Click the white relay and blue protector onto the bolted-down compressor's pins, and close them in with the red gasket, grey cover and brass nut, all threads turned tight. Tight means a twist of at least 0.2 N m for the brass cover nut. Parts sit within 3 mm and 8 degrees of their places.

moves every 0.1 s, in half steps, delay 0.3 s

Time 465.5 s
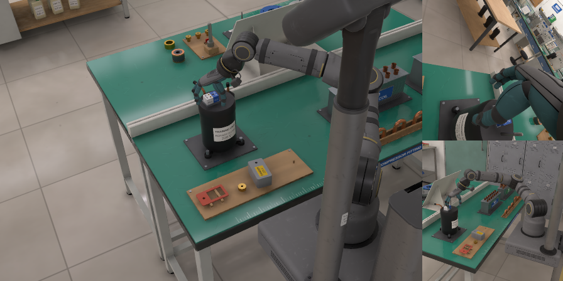C541 R482711534500600501402500521062t513502604i520577605m505576605e579680501

R495538445500408500500e449544513
R495540448500408500500e437538512
R495542448498408499500e437528506
R497546449500408500500e434528504
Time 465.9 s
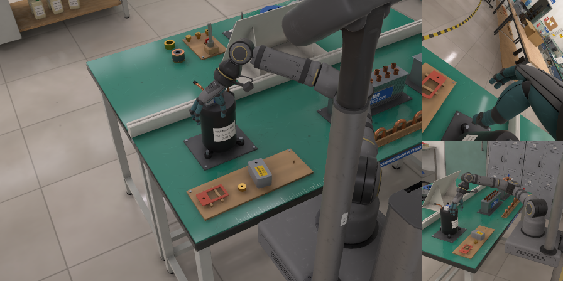C541 R481717523500600500406500465062t513502604i520577605m505577605e574689504

R495548451500408500500
R495552451500410500500
R496554453500410500500
R496560453500412500500
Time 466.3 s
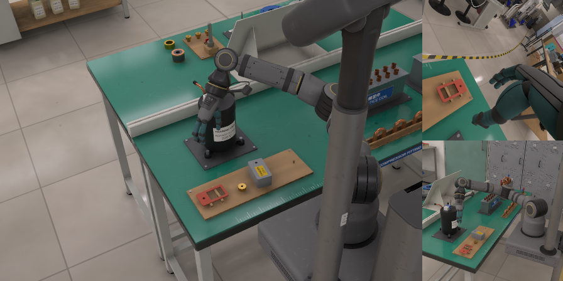C541 R480725513500600500440500420062t513502604i520577605m505577605e563695505

R497568455500414500500
R498574458500418500500
R499578466500428500500
R498576473500442500500
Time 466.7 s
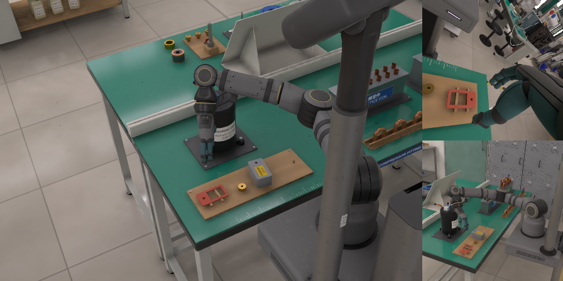C541 R480735505500600500492500400062t513502604i520577605m505577605e551698504

R499570482500462500500
R500558490500478500500e479464494
R501536496
hold
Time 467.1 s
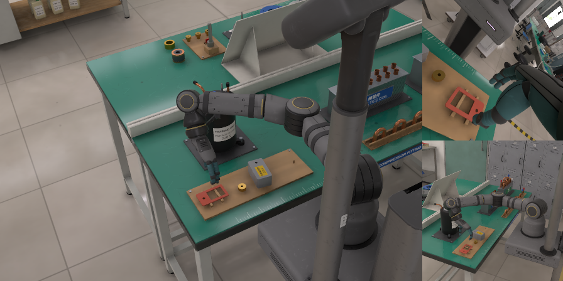C541 R479748498500600500537500407062t513502604i520577605m505577605e542702501

R502504501
hold
hold
R502510501
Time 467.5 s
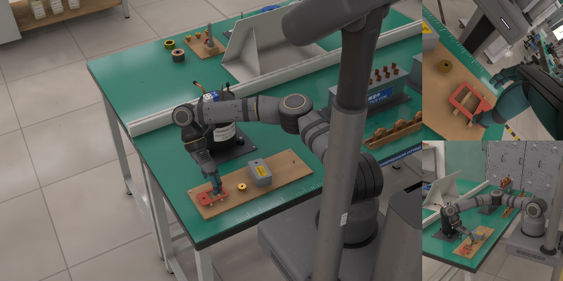C541 R479756497500600500546500411062t513502604i520577605m505577605e539698500

R502524501
R502536501
R500540500
R501538498
R503534500t500501500i500499500m500499500
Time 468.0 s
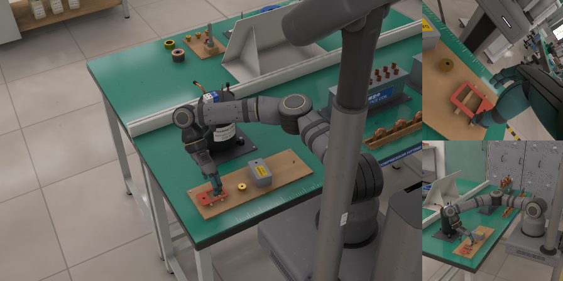C541 R479758497500600500546500411062t513502604i520577605m505577605e539699500

R502526501
R502518501
hold
hold
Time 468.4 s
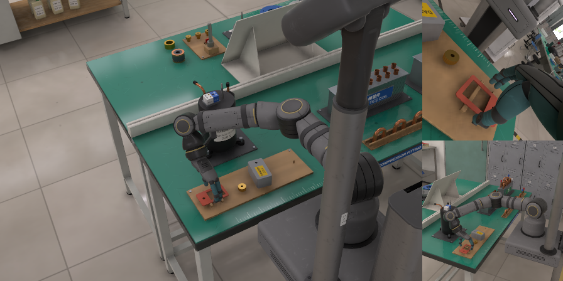C541 R479765497500600499546499411062t513502604i520576605m505576605e538702500

hold
Rt500504500i500497500m500497500
Rt500506500i500494500m500495500
Rt500506500m500495500
Rt500505500i500495500m500495500
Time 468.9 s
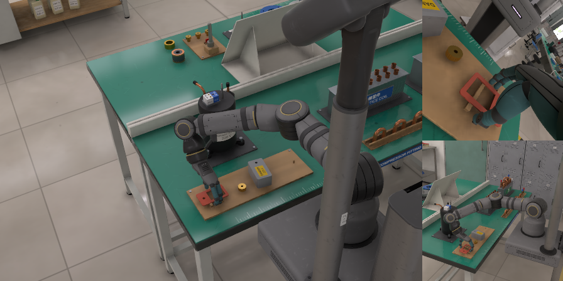C541 R479768497500600500545500411060t513503604i520576605m505576605e538703500

Rt500505500i500495500m500495500
Rt500501500i500499500m500500501
Rt500506500i500498500m500499500
Rt501508500i500498500m500498500
hold
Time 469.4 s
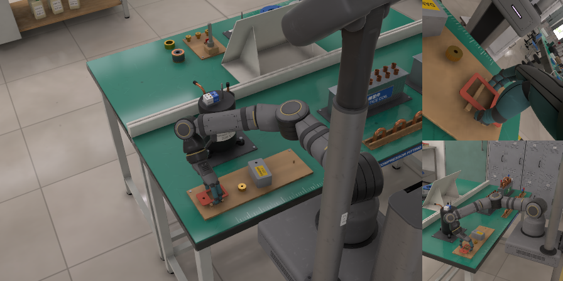C541 R479767497500600500545500411049t513508604i520569605m505570605e538703500

Rt501508500i500496500m500496499
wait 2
R502478501500502500500
R500456503500506500500
R501432508500522500500e525474510
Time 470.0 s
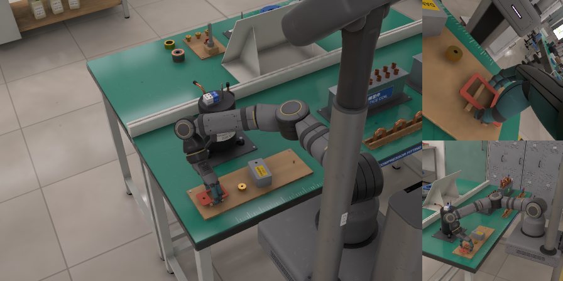C541 R479767497500600500545500411048t513509605i520570605m505570605e538703500

R502420514500540500500e539472515
R503414522500560500500
R505412529500572500500
R505416532500582500500
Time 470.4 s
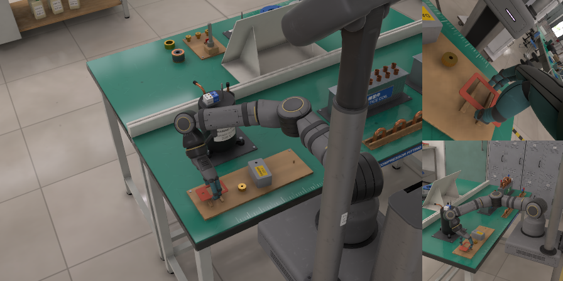C541 R479761497500600500541500409048t513509605i520570605m505570605e540700501

R506422535499586502500
R504430537499588502500e579468506
R505434539499590502500e577470502
R506438541499590502500
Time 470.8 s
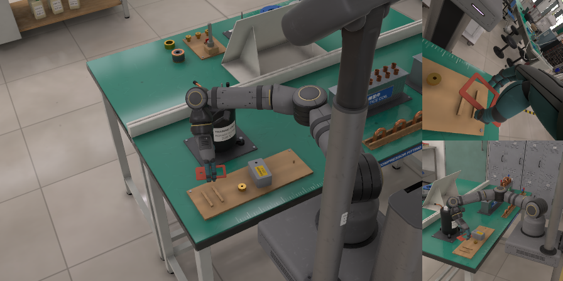C541 R479746502500600501501501400048t513509605i520570605m505570605e550693504

R506440541499592502500
R507444543500592500500
R505446545498592499500
R504448547497592500500e553440471
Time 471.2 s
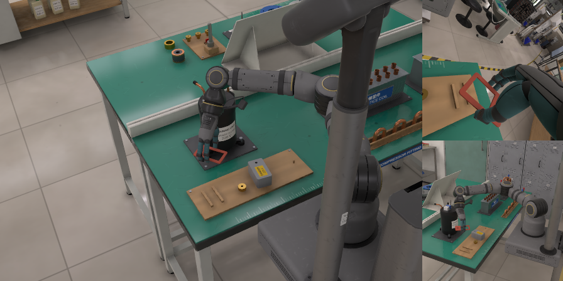C541 R480734509500600501448500414048t513509605i520570605m505570605e564687504

R504450547499592502500e543434465
R506452548499592502500e531424458
R506454551500592500500e515414451
R507454556500592500500
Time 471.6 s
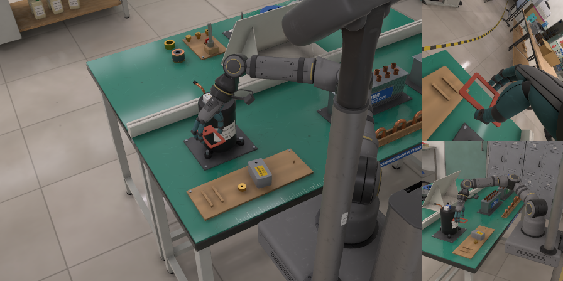C541 R481724516500600500410500456048t513509605i520570605m506570605e575676501

R506456558500592500500
R506458563500590500500
R507462569500588500500
R508464577502586501500
